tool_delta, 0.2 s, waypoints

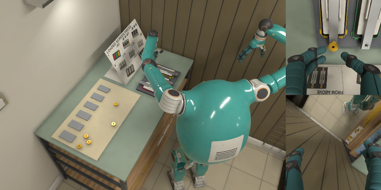R 666 1109 1167, 0 100 0, -97 0 -23, 126, tips 0 -75 146, 12 74 147, -12 74 147. L 73 1371 1408, 0 100 0, -50 0 -87, 32, tips 0 25 145, 12 -24 147, -12 -24 147. Base. Camera 2262, 0 79 62, 100 0 0

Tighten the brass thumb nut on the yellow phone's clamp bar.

R500500500 L508501511500500491500t500500500i500500500m500500500
